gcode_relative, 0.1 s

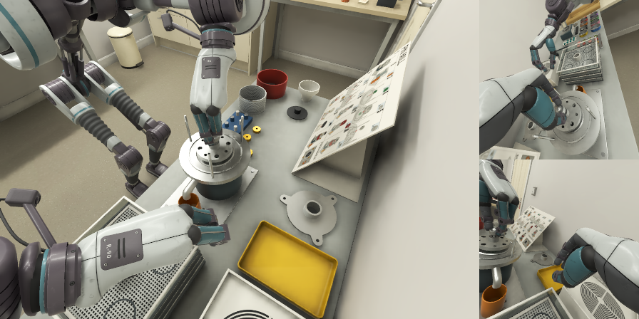R 857 -357 180, 15 46 -87, 69 58 43, 15, tips 21 40 153, 30 75 154, 6 75 154. L 745 -160 194, 1 0 -100, -50 87 -1, 10, tips 22 -37 153, 23 -79 154, 9 -55 79. Base. Camera 978 -442 540, -31 55 -77, 86 50 1

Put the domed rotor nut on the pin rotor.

T2 G91 G1 X0.0 Y0.4 Z-0.2 A0.0 B0.0 C-0.5 S0.0
T2 M100 (thumb) 0.1 3.6 0.8
T2 M100 (index) -0.5 -3.7 1.1
